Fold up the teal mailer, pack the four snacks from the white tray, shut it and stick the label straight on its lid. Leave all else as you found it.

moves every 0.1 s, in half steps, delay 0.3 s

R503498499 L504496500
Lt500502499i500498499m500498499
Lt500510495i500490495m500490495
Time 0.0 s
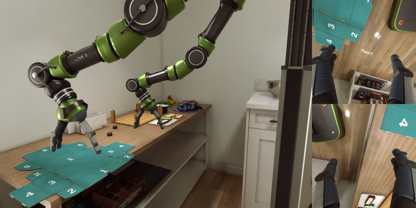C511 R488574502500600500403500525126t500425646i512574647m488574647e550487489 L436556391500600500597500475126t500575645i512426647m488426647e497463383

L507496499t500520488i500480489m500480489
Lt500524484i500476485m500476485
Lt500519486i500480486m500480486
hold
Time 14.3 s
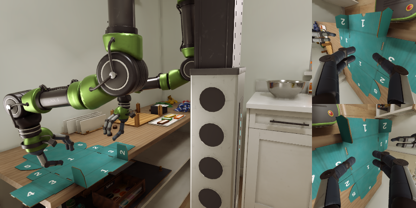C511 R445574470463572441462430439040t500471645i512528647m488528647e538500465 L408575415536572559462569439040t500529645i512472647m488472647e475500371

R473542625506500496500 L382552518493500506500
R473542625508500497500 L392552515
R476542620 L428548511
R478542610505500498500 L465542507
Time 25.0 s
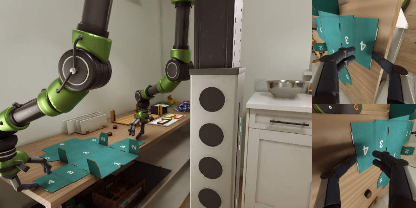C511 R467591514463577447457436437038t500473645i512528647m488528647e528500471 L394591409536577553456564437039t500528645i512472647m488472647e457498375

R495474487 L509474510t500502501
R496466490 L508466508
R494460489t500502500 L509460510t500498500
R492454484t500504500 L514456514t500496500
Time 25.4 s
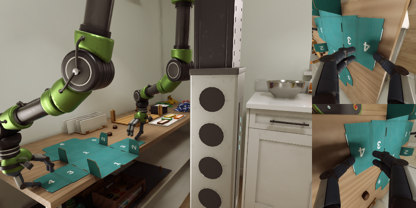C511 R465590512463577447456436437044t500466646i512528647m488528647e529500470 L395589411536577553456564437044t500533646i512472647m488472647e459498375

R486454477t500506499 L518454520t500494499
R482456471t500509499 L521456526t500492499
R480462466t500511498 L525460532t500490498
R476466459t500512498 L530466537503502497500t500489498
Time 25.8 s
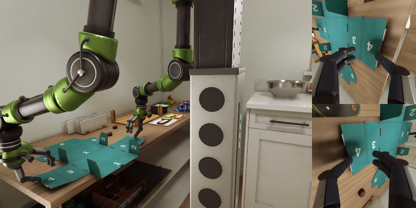C511 R464583511463577448456436436048t500463647i512528647m488528647e531500467 L396583413535578552456563436047t500536647i512472647m488472647e463499374

R471474455t500513498 L532474542t500489499
R469482450t500511499 L535482545t500491499
R469488450 L535490545
R471492451 L535494545t500500501
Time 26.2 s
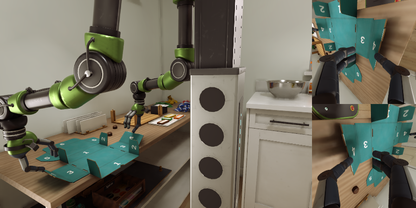C511 R461576506464578448456437436039t500472644i512528647m488528647e533500465 L399576418535578552455563436038t500527644i512472647m488472647e467499374

R481486468t500493502i500504500m500504500 L525484532t500503501
R499470493497500503500t500491501 L511460511t500505501
R515466517t500488501i500506500m500506500 L511448511t500505501
R523476529497500503500t500491500i500505500 L528450536500500500500
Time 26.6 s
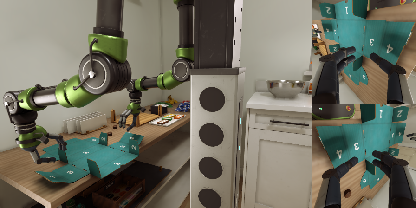C511 R456575499464577447456436437033t500478644i512528647m488528647e535500465 L404575424536577552456564437034t500523645i512472647m488472647e470500374

R524492532497500503500t500492500i500505500m500505500 L550472571497500501500
R523504533t500494500i500505500m500505500 L569496598t500501500
R522510531497500501500t500493500i500507500m500507500 L577514610497500501500
R520514526497500501500m500506500 L580524614497500501500
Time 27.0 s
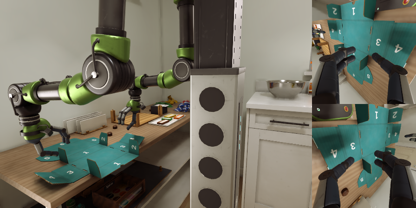C511 R458570501462575446457434438051t500466645i512534647m488533647e535500464 L407568428536577553456564437039t500528646i512472647m488472647e472500374

R516516520497500503500t500493500i500507500m500507500 L573540604
R515520517 L560562586499500502500
R513520516497500503500t500493500i500507500m500507500 L544586560
R513522516 L528604538
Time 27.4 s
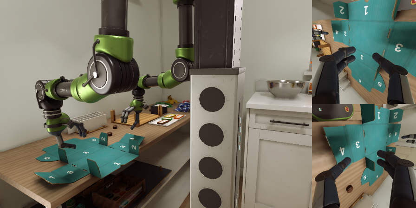C511 R461572506462574445458433439065t500459645i512540647m488540647e533500465 L419570446536578551455562435040t500529646i512472647m488472647e473500375

R510524513497500501500t500493500i500507500m500507500 L516600520
R506526507 L508578508
R503530499t500493500i500507500m500507500 L504548502
R497534492
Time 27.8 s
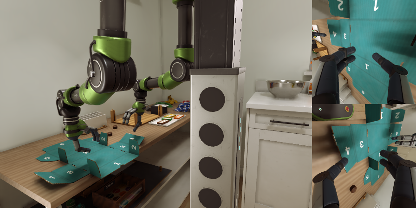C511 R463576509461572443459431441080t500451645i512548647m488548647e532500467 L427586456535579550455562435040t500529646i512472647m488472647e469499381

R488536478t500494500i500507500m500507500
R474534459 Lt500505501
R471526455 Lt500506502
R481514468 Lt500507502
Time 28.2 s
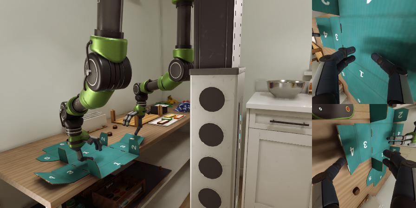C511 R463581509460572443459431441092t500444645i512554647m488554647e530500468 L427591457535579551455562435036t500525644i512472647m488472647e468499383

Lt500508502
R498500495 Lt500509502
Lt500510502
Lt500511503
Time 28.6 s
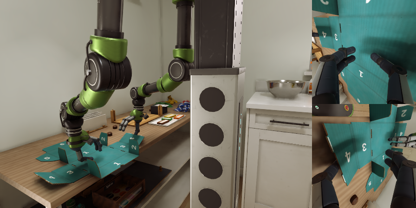C511 R459585503461572443459431441100t500441645i512558647m488558647e531500468 L427591456535579551455561435035t500524644i512472647m488472647e468499383

R499498497 Lt500512503
R490496483 Lt500512503
R477492467499500502500t500498500i500502500m500502500 Lt500513503
R468490452 Lt500514502
R462486445497500503500t500496500i500503500m500503500
